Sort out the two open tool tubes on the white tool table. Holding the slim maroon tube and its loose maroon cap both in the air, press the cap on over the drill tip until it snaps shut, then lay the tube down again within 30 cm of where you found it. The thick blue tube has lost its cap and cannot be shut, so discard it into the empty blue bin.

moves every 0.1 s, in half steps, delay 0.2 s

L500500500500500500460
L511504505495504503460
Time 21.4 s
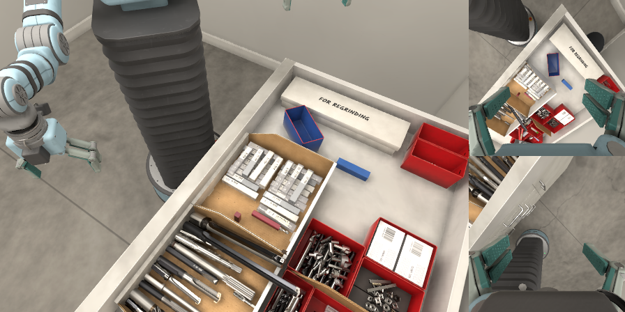C557 R405646331500600500402500480120e394607387 L545596405500600500598500520120e528529462

L527508508487508505460
L542518514478514507460
L554530516472520508460
L557542513466528506460
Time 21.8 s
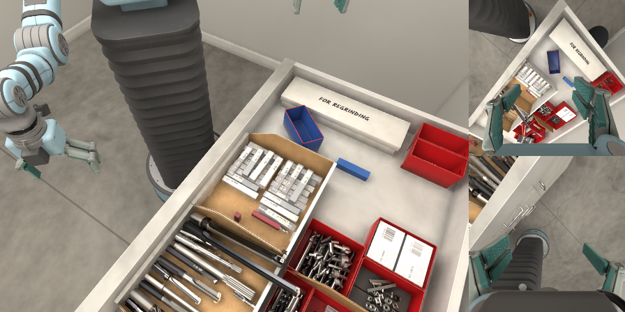C557 R405647331500600500402500480120e394607387 L550598406496599491599505514071e535534469

L552550504465534502460
L543556491464538498465
L531558481465540492500
L521558470466540486500
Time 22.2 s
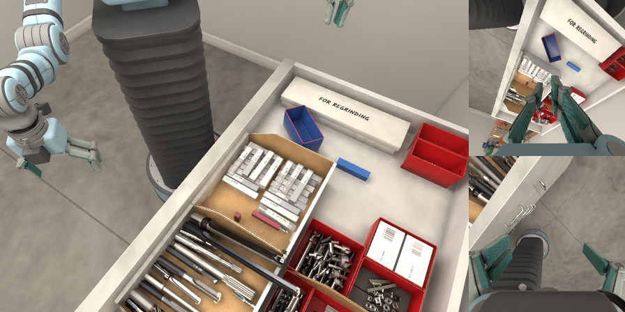C557 R406646331500600500402500480120e394607387 L561608408487593467599509488003e551556484

L515556460468538480500
L512556449469540474500e513650478
L507558436470540470500e499640459
L503558423473540465500
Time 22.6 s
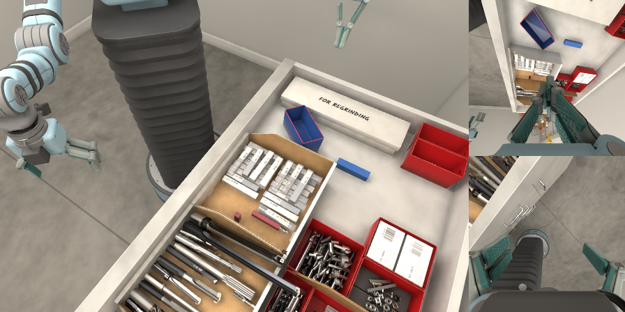C557 R405647331500600500402500480120e394607387 L565619401485586451592494462000e556578486

L500556412476540460500
L494550402482538455500
L486546398488534454500
L479544397494534454500
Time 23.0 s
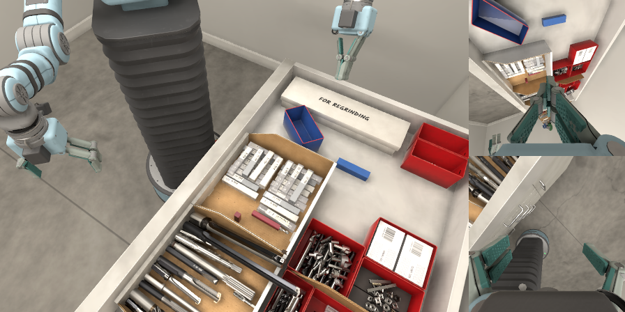C557 R406646331500600500402500480120e394607387 L565632382490579439568461438000e552612468

L470540401503532453500
L460536405508530455500
L451532411514530456500
L439526416518532457500
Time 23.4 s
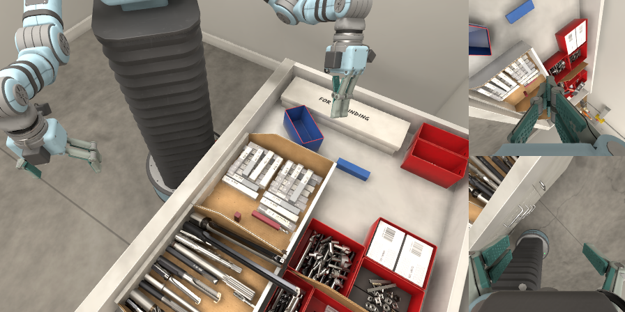C557 R405647331500600500402500480120e394607387 L560641360500581441536445424000e537622443

L430520422522532456500
L422516429524534456500
L417508434524536456500
L415500439522538456500
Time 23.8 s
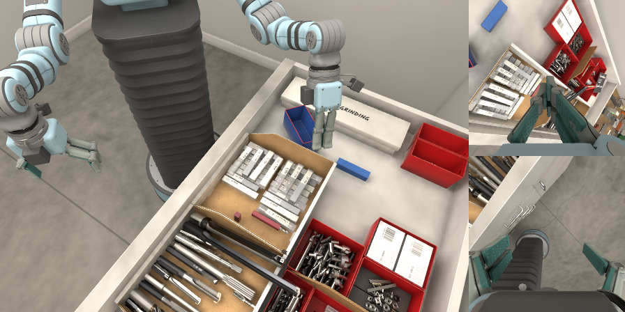C557 R405647331500600500402500480120e394607387 L548646345511587452504452413000e523620426

L416492446521538455500
L419488453516536457500
L427484459511532461500
L444486469507526471500
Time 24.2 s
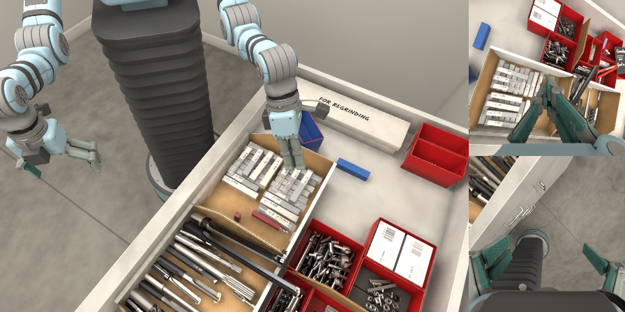C557 R405647331500600500402500480120e394607387 L529645331529588463463474411000e499610410

L458488478505520479500
L476492486503512486500
hold
L498500500498502500500
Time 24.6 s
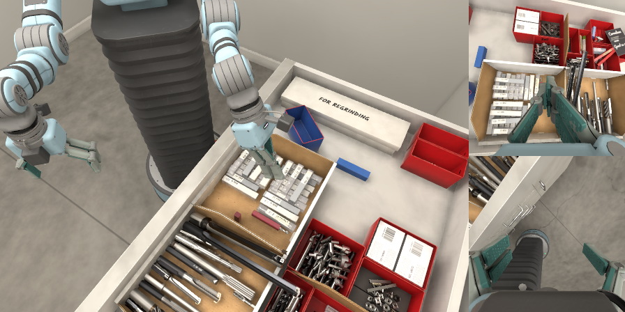C557 R405647331500600500402500480120e394607387 L519643326538584462447487416000e491605407

hold
hold
hold
R500502502 L500502500
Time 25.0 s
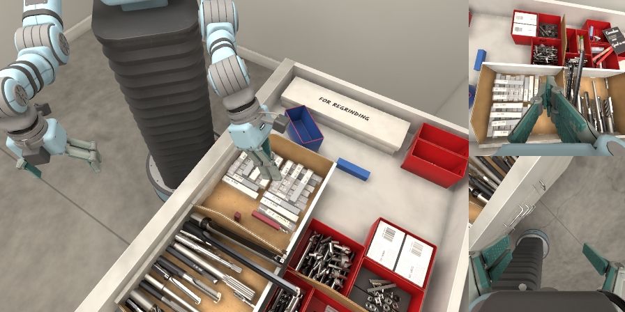C557 R405647331500600500402500480120e394607387 L519643326538584461446486417000e490606407

R500508502e500510500 L500508500e500504498
R500518500e500520500 L500518500e500516498
R500530500e500530498 L500530500e500530498
R500538500e500540500 L500540500e500540500
R500546500e500544500 L500546500e500542500
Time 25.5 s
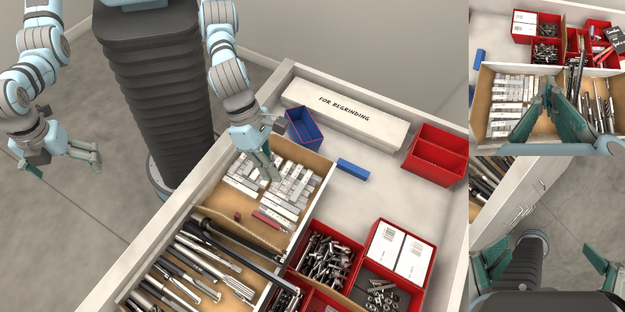C557 R405650331500600500402500480120e394611387 L519646326538584461446486417000e491609407

R500546500e500542500 L500546500e500540500
R500542500e500540500 L500540500e500538500
R500538500e500538500 L500536500e500538500
R500536502e500538500 L500534502e500538500
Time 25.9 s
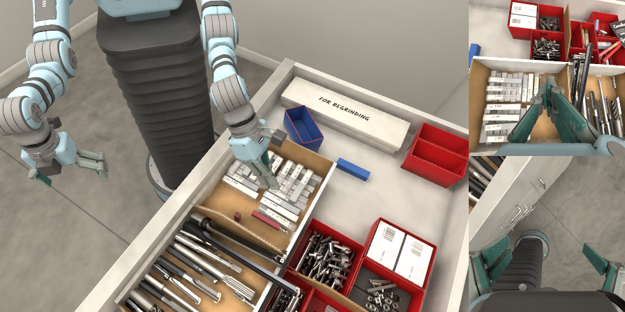C557 R405658331500600500402500480120e394618387 L519655326538584461446486417000e491616407

R500534502e500538500 L500534502e500536500
R500534500e500536500 L500534500e500534500
R500536500e500538500 L500536500e500536498
R500536500e500540500 L500536500e500538498
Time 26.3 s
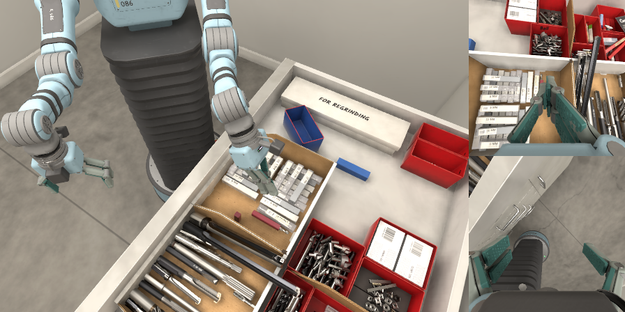C557 R405666331500600500402500480120e394626388 L519663326538584461446486417000e490624407

R500540500e500540500 L500540500e500540500
R500540500e500540500 L500540500e500540500
R500540500e500542500 L500542502e500540500
R500540502e500542500 L500540502e500540500
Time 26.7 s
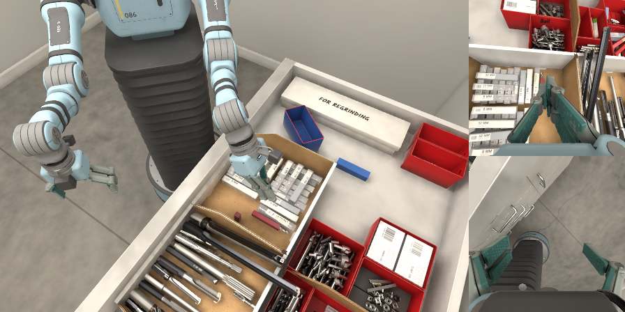C557 R405676331500600500402500480120e394636387 L519673326538584461446486417000e491634407

R500534500e500536500 L500532500e500536500
R500536500e500538500 L500534500e500536498
R500538500e500540500 L500538500e500538500
R500538500e500540500 L500540500e500540500
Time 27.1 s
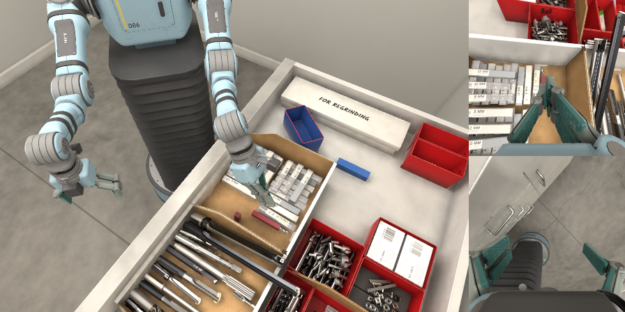C557 R405684331500600500402500480120e394645387 L519680326538584461446486417000e491643407

R500540500e500542500 L501542502e500542500
R500538502e500540500 L501538502e500538500
R500536502e500536500 L500536500e500534500
R500532500e500534500 L500532500e500532498
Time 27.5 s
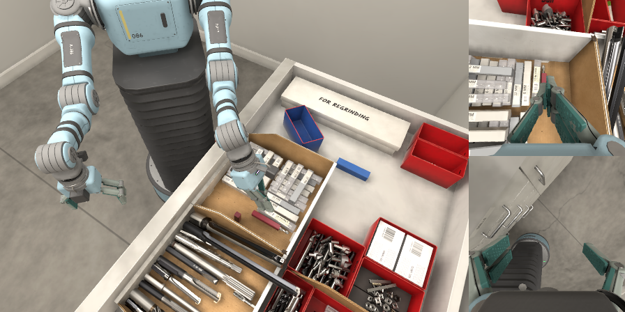C557 R405693331500600500402500480120e394653387 L519689326538584461446486417000e491652407

R500534500e500536498 L500534502e500536500
R500532500e500536498 L500532502e500536498
R500522500e500530498 L500524500e500530498
R500512500e500518498 L500512500e500516498
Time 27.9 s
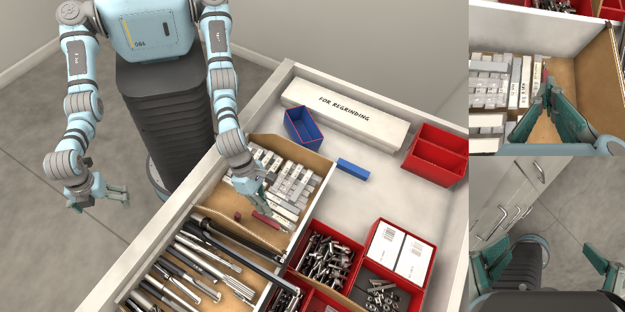C557 R405699331500600500402500480120e394659387 L519696326538584461446486417000e491657407

hold
hold
hold
hold
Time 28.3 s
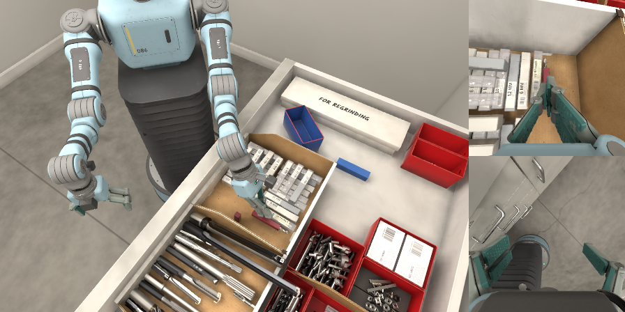C557 R405702331500600500402500480120e394663387 L519699326538584461446486417000e491661407

hold
L500504500
L500508500
L500510500
L498510500
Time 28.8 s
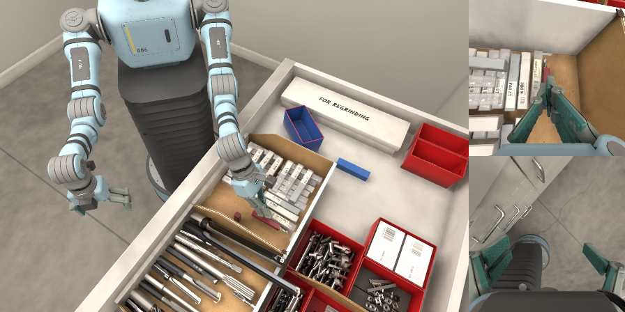C557 R405703331500600500402500480120e394663387 L519699326538584461446486417000e491661407

L499510498
L499512498
L499510498
L499508498
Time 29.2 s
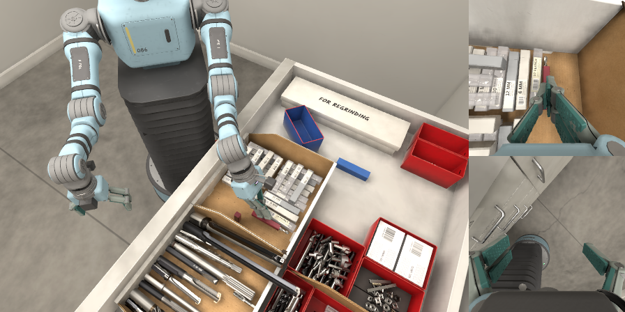C557 R405703331500600500402500480120e394663387 L519702325538584461446486417000e491661407

L500508500
R500500500 L500500500
hold
hold
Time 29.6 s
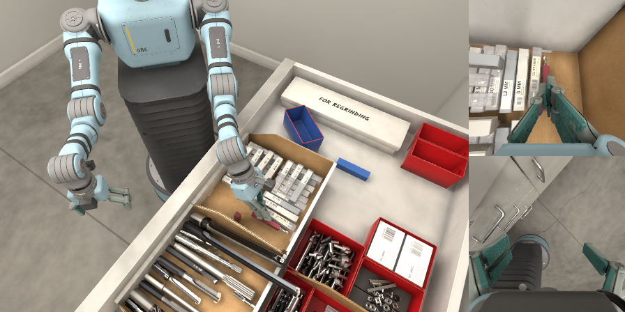C557 R405702331500600500402500480120e394663387 L519703325538584461446486417000e490661407

hold
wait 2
L500502500
L500504502
L492506506
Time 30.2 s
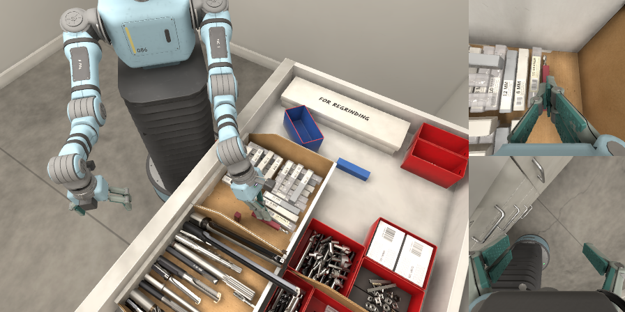C557 R405703331500600500402500480120e394663387 L519703325538584461446486417000e490661407

L485506511504500501500
L478506515505500503500
L474506516505500503500
L471506518505500503500
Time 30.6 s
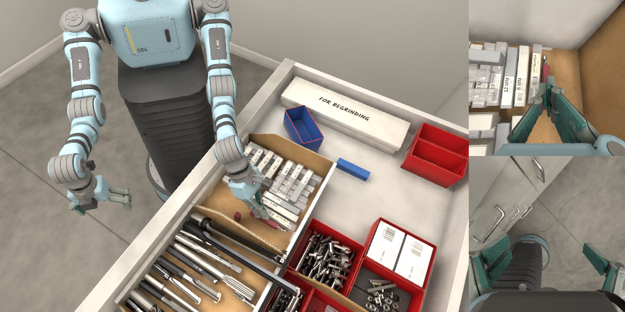C557 R405702331500600500402500480120e394663387 L516702327538585462447487417000e489664408

L469506519505500505500
L466506521505500505500
L466506523507502506500
L466506521507502506500
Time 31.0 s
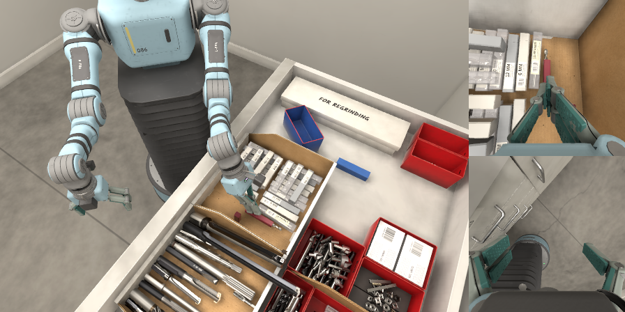C557 R405703331500600500402500480120e394663387 L511703330536586464447487416000e486668409

L468506521507500506500
L471502518507500504500
L473500518505500503500
L478500517503500503500
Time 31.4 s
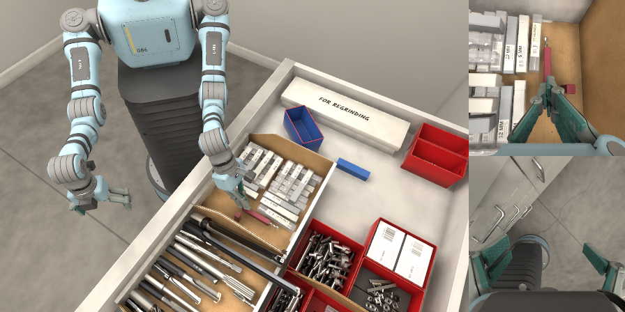C557 R405703331500600500402500480120e394663387 L503703335532589467446489416000e482672410

L481500512503500503500
L488500507
hold
hold
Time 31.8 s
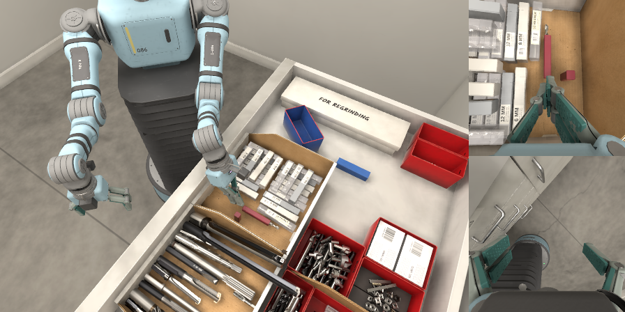C557 R405703331500600500402500480120e394663387 L500703337531590469447490416000e480673411

hold
L502500500500500500523
hold
hold
hold
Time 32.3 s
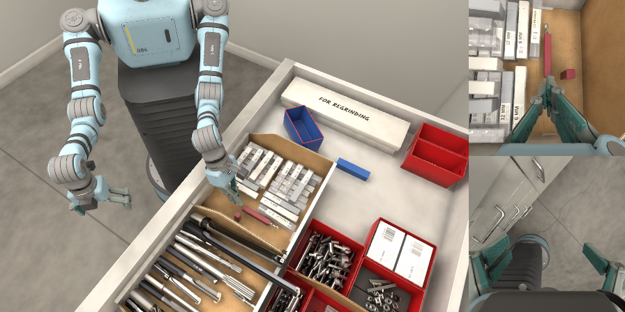C557 R405703331500600500402500480120e394663387 L500703337531590469447490416006e479673411

L500500500
L510504494501500502500
L522508487503502505500
L529508480504502507500
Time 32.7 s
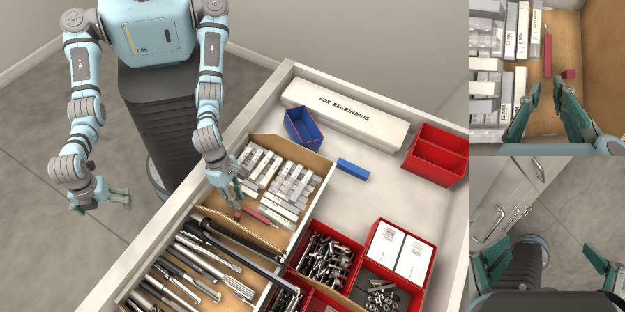C557 R405703331500600500402500480120e394663387 L500703337531590469447490416023e480673411

L531510481504502507500
L528508484503502507500
L522504487501502504500
L515502489501502504500
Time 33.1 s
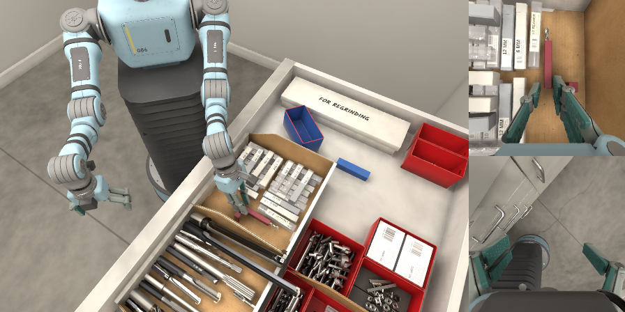C557 R405703331500600500402500480120e394663387 L506706334526593473446491416023e487665408

L510502494
hold
hold
hold
